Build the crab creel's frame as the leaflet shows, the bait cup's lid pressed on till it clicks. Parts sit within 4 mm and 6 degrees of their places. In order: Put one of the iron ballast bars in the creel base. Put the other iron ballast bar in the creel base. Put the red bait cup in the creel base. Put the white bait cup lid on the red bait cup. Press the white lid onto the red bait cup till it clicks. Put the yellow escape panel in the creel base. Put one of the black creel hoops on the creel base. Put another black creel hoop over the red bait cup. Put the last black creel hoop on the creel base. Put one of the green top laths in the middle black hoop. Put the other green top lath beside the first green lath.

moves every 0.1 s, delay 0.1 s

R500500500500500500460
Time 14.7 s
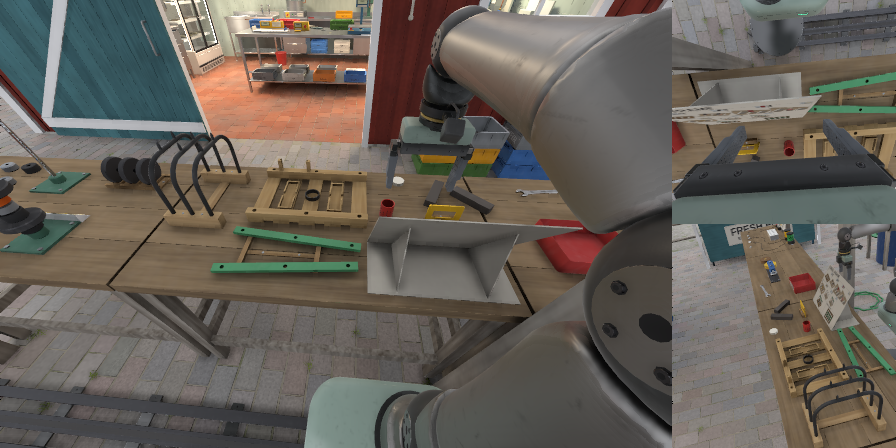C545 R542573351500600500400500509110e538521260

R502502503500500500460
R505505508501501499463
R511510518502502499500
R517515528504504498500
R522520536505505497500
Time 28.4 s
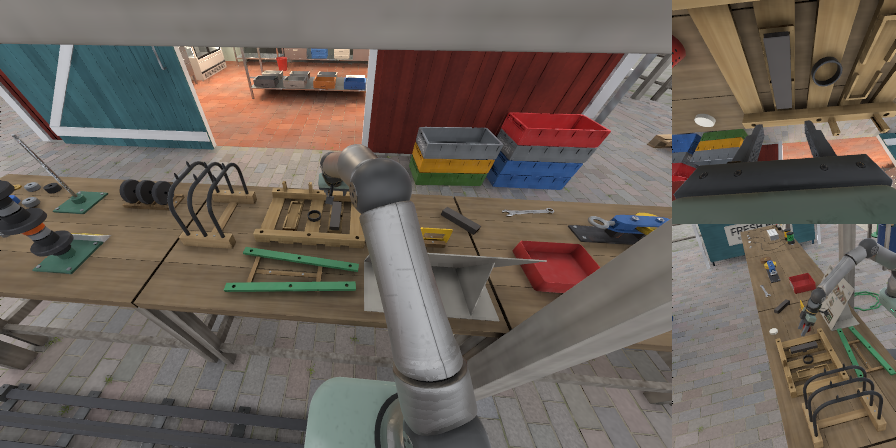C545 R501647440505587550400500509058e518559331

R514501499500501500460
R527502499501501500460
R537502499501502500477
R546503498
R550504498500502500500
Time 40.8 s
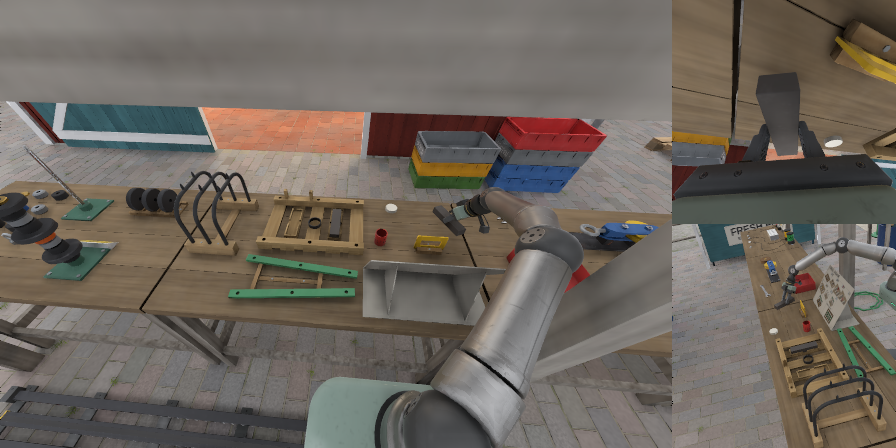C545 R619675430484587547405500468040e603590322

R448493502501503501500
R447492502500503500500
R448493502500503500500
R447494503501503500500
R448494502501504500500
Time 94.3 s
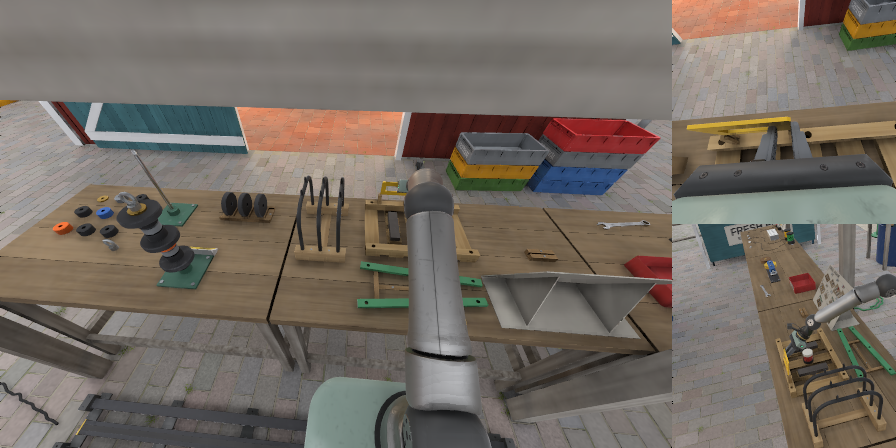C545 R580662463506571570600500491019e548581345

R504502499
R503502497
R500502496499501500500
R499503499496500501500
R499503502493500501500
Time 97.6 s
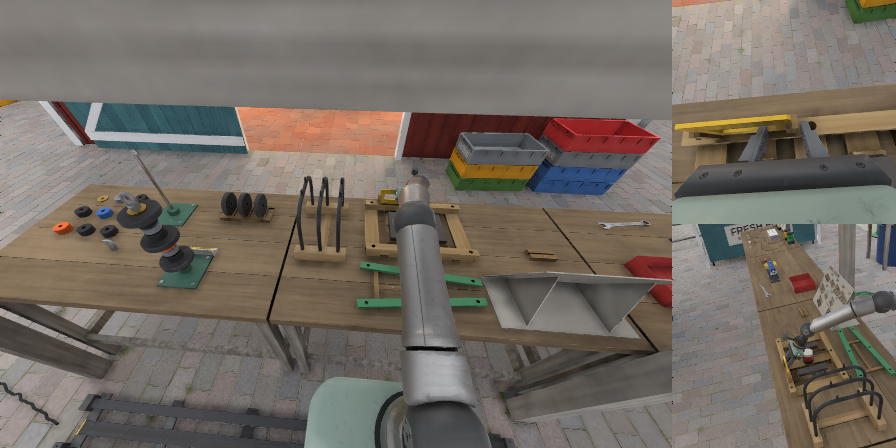C545 R580677464506581559600500490046e546599350

hold
R500498497
R500495494
R499490490
R499488488
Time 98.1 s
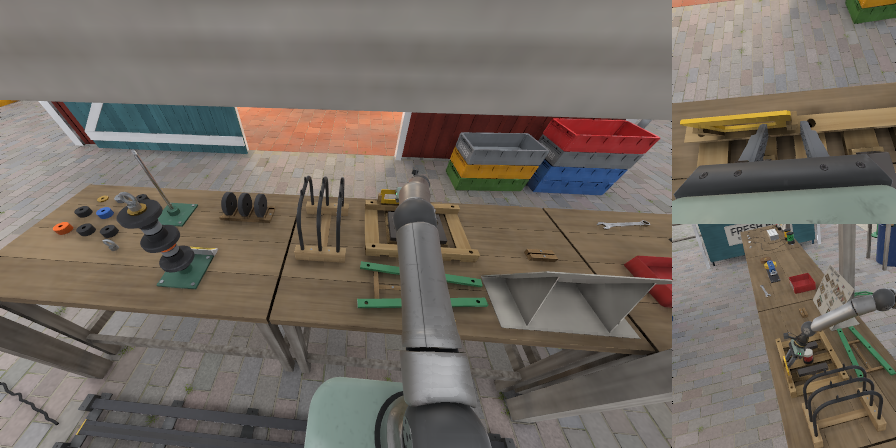C545 R580676462506581559600500490046e546596350

R499490489
R500494492
R500497496
hold
hold
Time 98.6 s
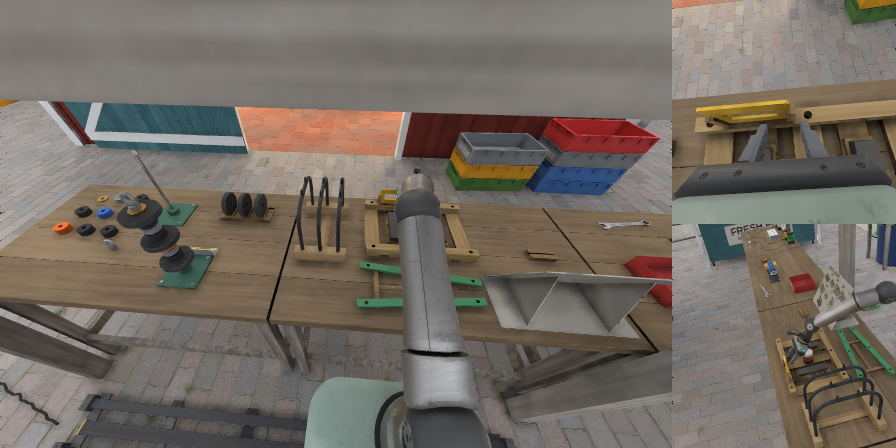C545 R579672458506581559600500490046e544587348

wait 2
R500499500
Re497504499
Re497508498
Re498509498
Re498508498
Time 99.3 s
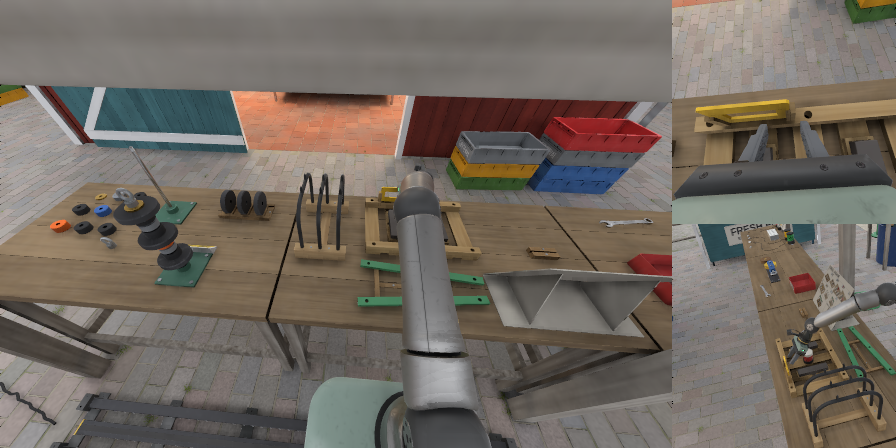C545 R580668458506581559600500490046e544585347

R500500500e498508498
Re499507498
hold
Re499503500
hold
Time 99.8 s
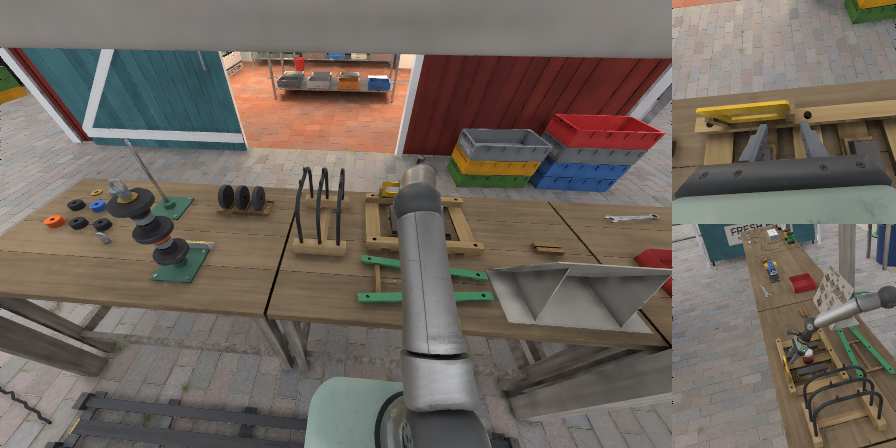C545 R580661458506581559600500490046e543582346

hold
hold
hold
R498500499500498499492
R496497498499496497500
R492494497499492494500
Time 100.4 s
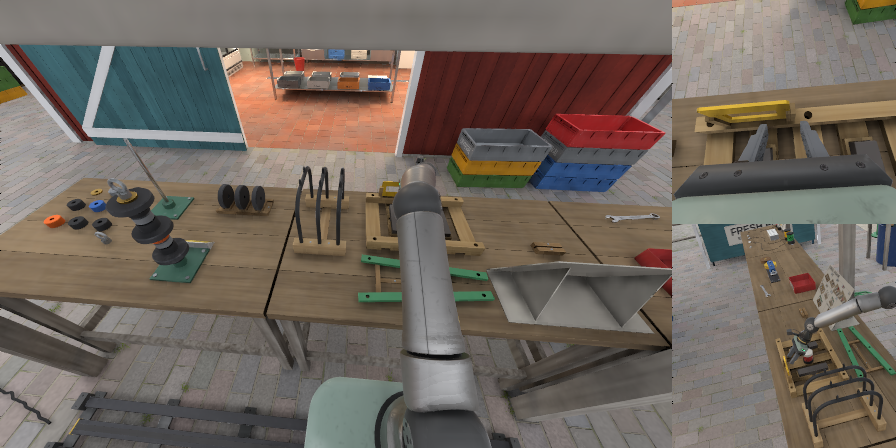C545 R579661458506581559600499491038e542581346

R488491496499489492500
R486489495499487491500
R484489494499485489500
R484488494499485489500
R484488494499485489500
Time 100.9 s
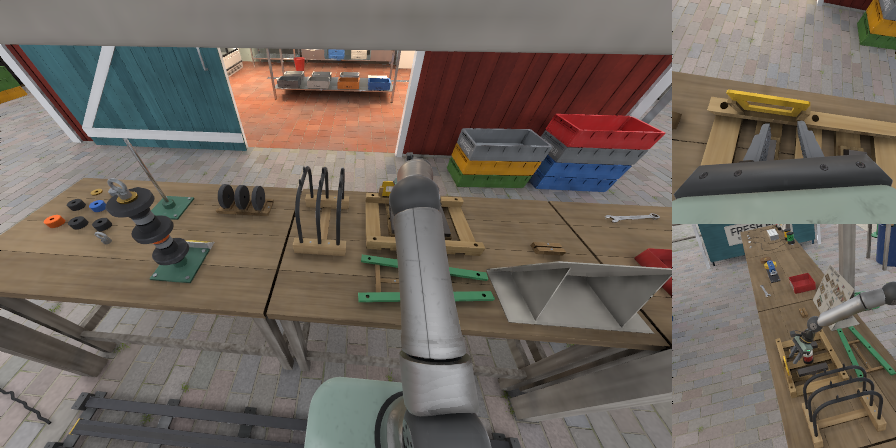C545 R573656456506581558598484513038e539575343

R484489494499485489500
R484489494499485489500
R485488494499485489500
R485488494499484489500
R484489494498485490500
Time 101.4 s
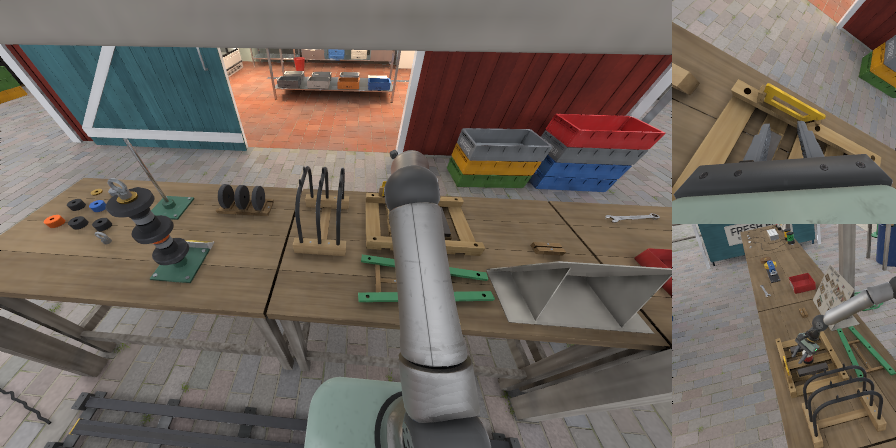C545 R564649452506581558584464541038e534567339

R484489494498485490500
R484489494499485489500
R485488494499485489500
R485488494499485489500
R484489494499485489500
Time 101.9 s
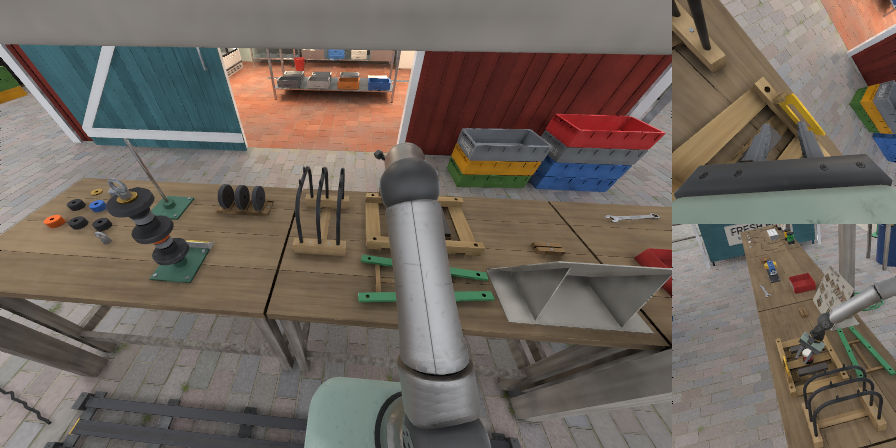C545 R555643449506581558560450563038e531560334

R483488494499485489500
R484489494499485489500
R485488494499485490500
R485489494498485490500
R485488494498485489500
